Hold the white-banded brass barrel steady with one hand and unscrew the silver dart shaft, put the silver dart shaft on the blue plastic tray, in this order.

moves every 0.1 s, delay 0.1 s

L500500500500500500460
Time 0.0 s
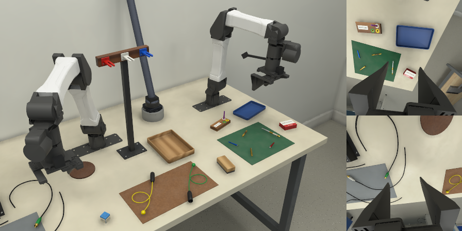C531 R408676455501600498583500556075 L590668587499600500582501557075

L503503494500499499460
L508507484499498498464
L515513470499497498500
L521521454500495497500
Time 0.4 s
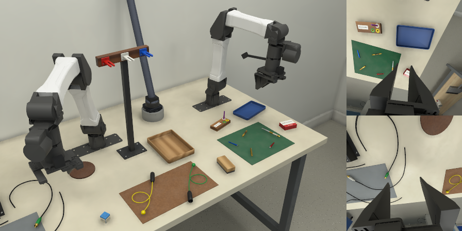C531 R408676455501600498583500556075 L590669586498600500582501557030

L528528439499494496500
L530534429499492495500
L530538427498491495500
L529541431498490496500
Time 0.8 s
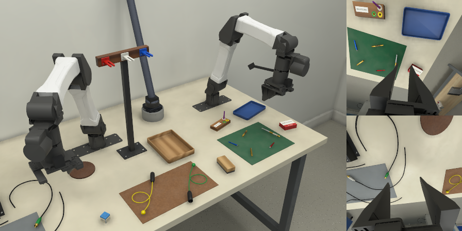C531 R408676455501600498583500556075 L595675573498600501581501559030

L525542442498491496500
L519542456499492497500
L512539471500494498500
L506535485501496499500
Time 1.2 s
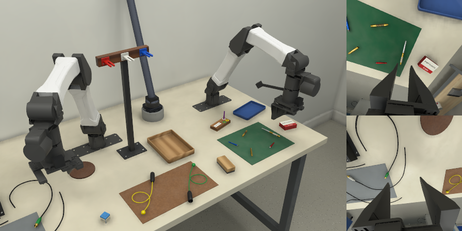C531 R408676455501600498583500556075 L601687556499600500577500564030

L503527492
L502519497
L500515500
L500511500502499499500
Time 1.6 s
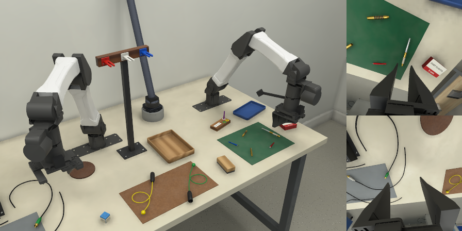C531 R408676455501600498583500556075 L602695552499600500575500566030

hold
hold
L500509501502500500494
L500514501502502500500
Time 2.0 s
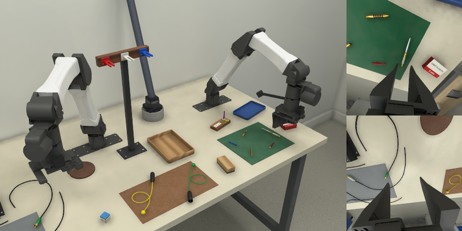C531 R408676455501600498583500556075 L603695552500600500575500567030

L500521501502505500500
L500528501503506500500
L501533501503507500500
L501533500
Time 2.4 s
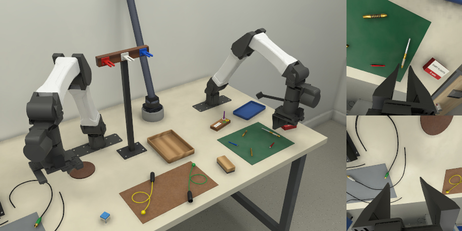C531 R408676455501600498583500556075 L602698552500600500576500565024

L502531500
L502527499
L502523499
hold
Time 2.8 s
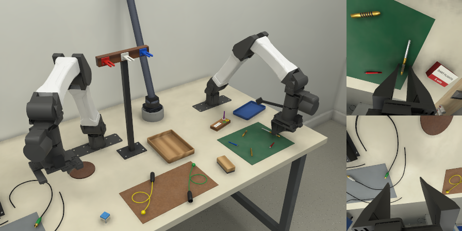C531 R408676455501600498583500556075 L603705552500600501578499563024

hold
L500513500501502500476
L500511500
hold
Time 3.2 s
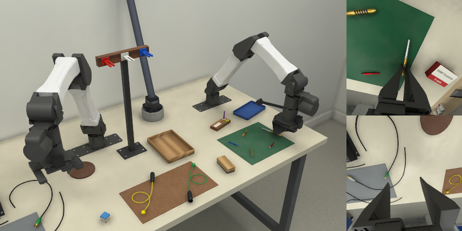C531 R408676455501600498583500556075 L603705553501600502578498562006

hold
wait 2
R492501503500504499463 L499491497499501500500
R484501506501509498500 L500471496498501498500
R473502513502515496500 L496450494497500498500
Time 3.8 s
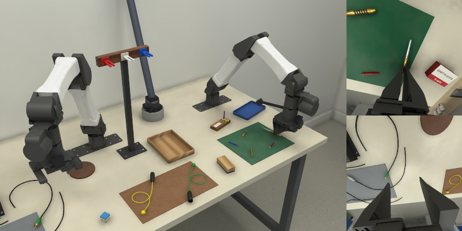C531 R408676455501600498583500556073 L603705553501600502578498562006

R466503520503521494500 L489432489495498498500
R466504526504526491500 L471427480490495497500
R473505531505529488500 L450434473486492497500
R484505532505530485500 L430451467484490499500
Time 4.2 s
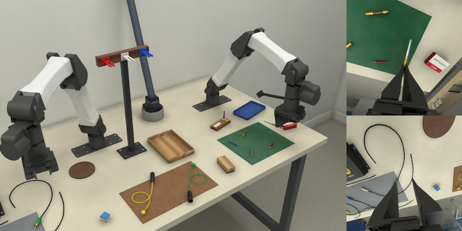C531 R397677459505600498592496538038 L602691549505600497578498563006

R494505530505530482500 L418468461482488502500
R504504528505530480500 L413483457481487505500
R510503525504531478500 L416490452478485506500
R516501522505531477500 L419490447476484507500
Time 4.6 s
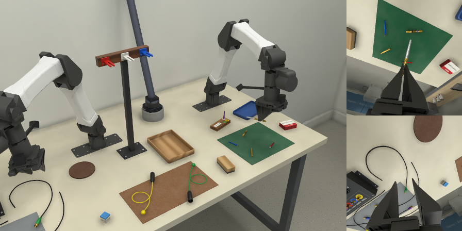C531 R391679467518598499598482510038 L579681539506598483575507566006

R520499519505531477500 L420486444473484508500
R522495515504530477500 L421482441472484511500
R524493513504531476500 L420482441473485513500
R525490511504531476500 L419488442475486516500
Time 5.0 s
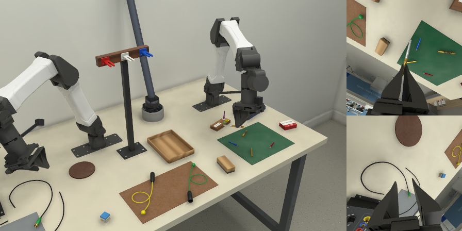C531 R394681473536593497592464482038 L555680526503594465567524570006

R525486508504531476500 L419493442478487518500
R525482505504531476500 L418491442478488521500
R524479501503531476500 L417486439478490523500
R523478497502532477500 L415485437478492525500
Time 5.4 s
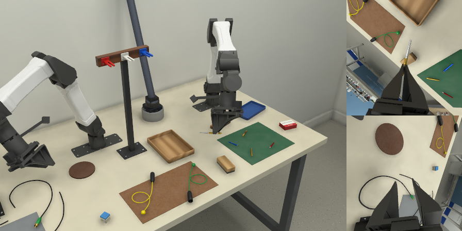C531 R398680476550586490577450460038 L534678514496586450559543568006

R521478494501532477500 L413486438480494527500
R521476492501532477500 L412485439482495529500
R521474490501531477500 L411481439483497531500
R522471489501530476500 L411476438483499532500
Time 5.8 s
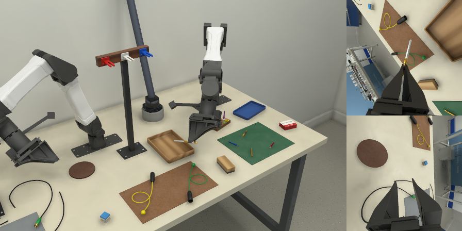C531 R404676476563574475548438437038 L508677498480574435543566562006

R524469489501530476500 L412473440484500533500
R527467490501528475500 L414475444487502534500
R530466491501526475500 L416477449490504534500
R533465493500523476500 L421480454492505532500
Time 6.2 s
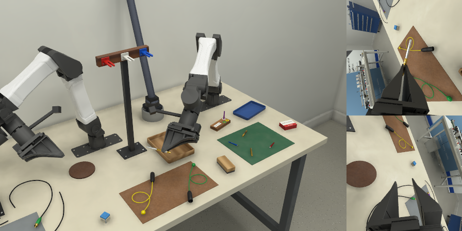C531 R411670475569561461517434427038 L484674483463558428524582553006

R535466495500520477500 L427483461495506530500
R537469498500516478500 L435485468497507527500
R538472500499513480500 L442488473499507524500
R536476503499509482500 L451491478501507521500
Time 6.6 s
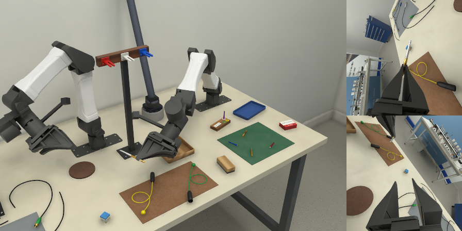C531 R421662475571549450492434425038 L464671471447543427506588548006

R532480504499506485500 L458495482502507517500
R525484504498504488500 L466499487503506514500
R519488503 L473502492504505511500
R512491502499502493500 L482507498505504507500
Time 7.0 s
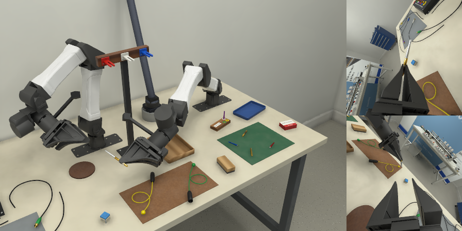C531 R430658478574540446481436426038 L453667464437532429494589545006

L488510502
hold
hold
hold
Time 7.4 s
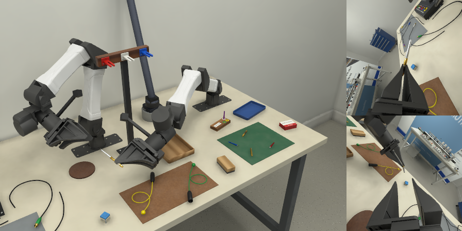C531 R432657478574538445478437426038 L450666463435530431491588547006

R506499498500500497496
R510501495502500496500
R514503491505500494500
R516505488507501493500
R517508483508502493500
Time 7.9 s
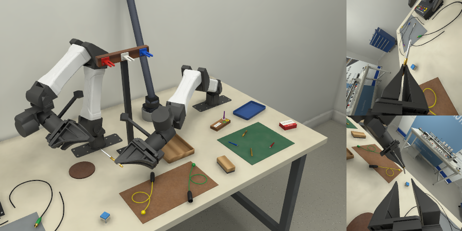C531 R434658477576538447478439424034 L450666464434530431491588547006

R518510481509503494500
R519510479508504494500
R517508479507504495500
R514508479506505496500
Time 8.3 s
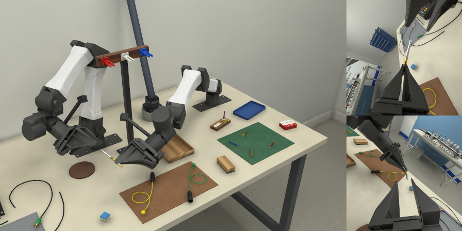C531 R441661475579538452475447419034 L450666464434530431491588547006

R511506480505505497500
R510506483504505498500
R508506485503505498500
R506505488502504499500
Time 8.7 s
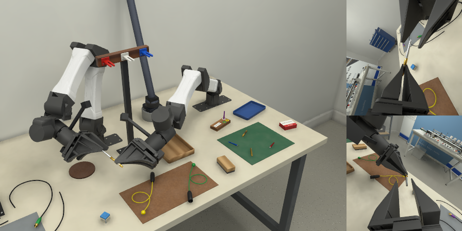C531 R445663471580537453472453416034 L450666464434530431491588547006

R504505490502504499500
hold
hold
hold
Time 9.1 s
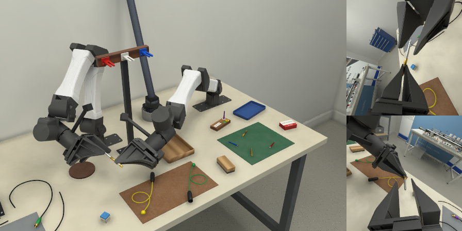C531 R447664468580537452469456416034 L450666464434530431491588547006

hold
hold
hold
R501503499501500501491
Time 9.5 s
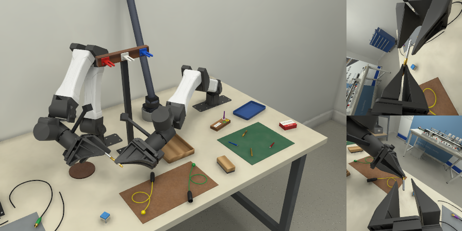C531 R447664467579536451468456416034 L450666464434530431491588547006

R500502498501499502500
R499502497502499502500
R497503497502500503500
R496503497502500503500
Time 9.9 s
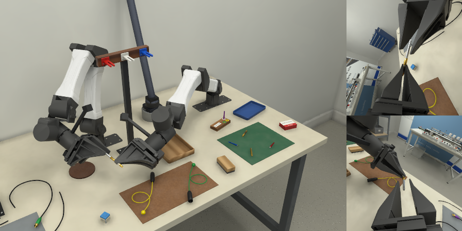C531 R447664467580537452469457415025 L450666464434530431491588547006

R496502498502500503475
R498503499504501501500
R498503499505502500500
R498502498502502501500
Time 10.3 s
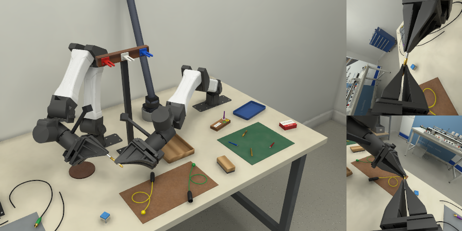C531 R447665467580538453469458414004 L450666463435530431490587548006

R497501497498500504500
R498501497486494511500
R499501497472486519500
R500501497455478529500
R499500497441471537500
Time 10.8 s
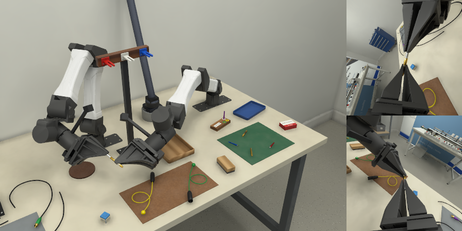C531 R447665468579539453474452416004 L450667464435531431491587548006

R499498497430467543500
R498496497423464546500
R497496497420463548500
R496497497419462548500
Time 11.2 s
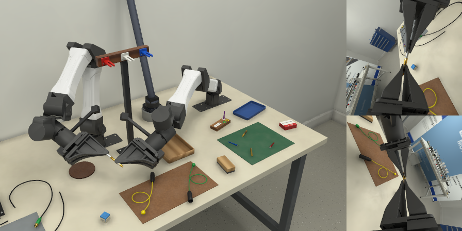C531 R448664468580539454507418443004 L451666463435530430490587547006

R496497497418462549500
R496497497418462549500
R496500498419462548500
R496503498421461547500
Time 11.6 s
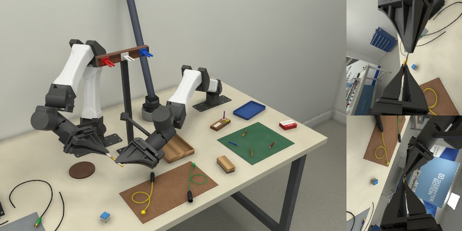C531 R448665468579540454554419523004 L451666463435530430490588547006

R497502497421461547500
R497502496421461547500
R498501495421461547500
R498500494422461547500
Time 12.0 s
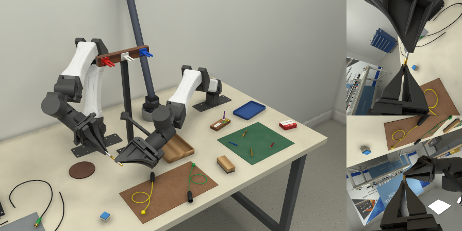C531 R447665469578540452560473576004 L450665463434529431490588546006

R499500495428463544500
R500499495438468538500
R500497496466482521500
R501495496498497501516
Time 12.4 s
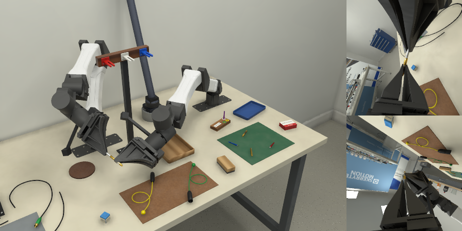C531 R446666468578539452523554581004 L450665464434530431491588547006

R502494497528512482500
R503493498549522468500
R504492500562529460500
R503493504570533455500
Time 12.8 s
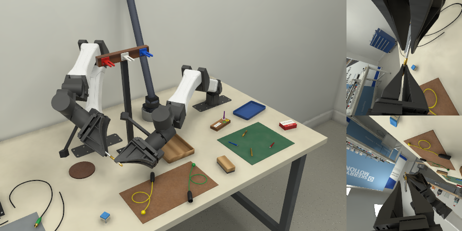C531 R446666467578540453525550583020 L450665464434530431491588547006

R504495505574535453500
R504493504576536452500
R503491501575537453500
R503489499574537453500
